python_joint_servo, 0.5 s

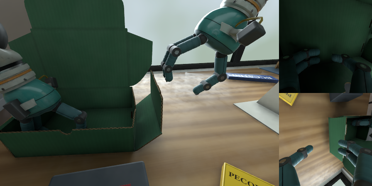R joints 98 73 -96 112 113 -45 -39, 442 -141 125, 3 47 -88, 7 88 47, 64, tips 0 -41 140, 12 40 142, -12 40 141. L joints 79 60 -84 108 -92 54 -33, 419 123 10, -2 -32 -95, -8 -94 32, 26, tips 0 22 129, 12 -21 131, -12 -21 131. Torso joints 469. Base. Head -7 29. Camera 196 -12 245, 86 -11 -49, -13 -99 0
right.servo_j([1.715, 1.279, -1.672, 1.952, 1.971, -0.785, -0.673])
right.gripper.move(0.064)
right.move_thumb(0.000, -0.041, 0.140)
right.move_index(0.012, 0.040, 0.142)
right.move_middle(-0.012, 0.040, 0.141)
left.servo_j([1.373, 1.055, -1.473, 1.886, -1.599, 0.934, -0.574])
left.gripper.move(0.026)
left.move_thumb(0.000, 0.022, 0.129)
left.move_index(0.012, -0.021, 0.131)
left.move_middle(-0.012, -0.021, 0.131)
torso.move(0.469)
base.move(0.000, 0.000, 0.000)
head.move(-0.125, 0.513)

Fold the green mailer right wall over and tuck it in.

right.servo_j([1.780, 1.069, -1.727, 1.899, 1.850, -0.767, -0.455])
right.move_middle(-0.012, 0.040, 0.142)
left.servo_j([1.349, 1.055, -1.474, 1.872, -1.587, 0.912, -0.602])
left.gripper.move(0.030)
left.move_index(0.012, -0.025, 0.133)
left.move_middle(-0.012, -0.025, 0.133)
